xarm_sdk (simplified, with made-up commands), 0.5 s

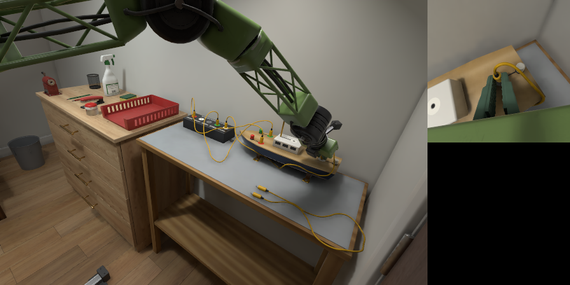R 1248 -214 938, 70 12 -70, 18 -98 1, 12. Base. Camera 550 -621 1345, 43 77 -48, 88 -46 6
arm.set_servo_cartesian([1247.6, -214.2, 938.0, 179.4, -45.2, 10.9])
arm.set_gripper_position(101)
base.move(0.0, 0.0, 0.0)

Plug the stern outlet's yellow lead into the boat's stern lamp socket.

arm.set_servo_cartesian([1247.7, -214.3, 925.0, 179.4, -44.7, 10.8])
arm.set_gripper_position(0)
base.move(0.1, 0.1, 0.0)
